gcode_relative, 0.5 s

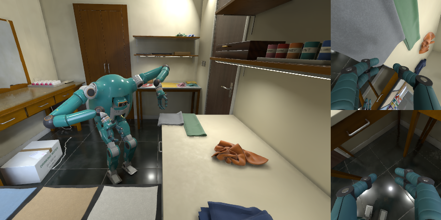R 444 -200 775, 58 25 -77, 22 -97 -14, 40, tips 0 -29 145, 12 28 146, -12 28 146. L 475 223 916, 62 -22 -75, 77 0 64, 30, tips 0 24 146, 12 -23 147, -12 -23 146. Base. Camera 1329 -631 1347, -66 67 -36, 71 71 1

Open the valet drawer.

T1 G91 G1 X12.6 Y8.8 Z-2.7 A5.5 B0.5 C-1.5 S39.5
T2 G91 G1 X0.0 Y0.0 Z0.0 A0.0 B0.0 C0.0 S30.6
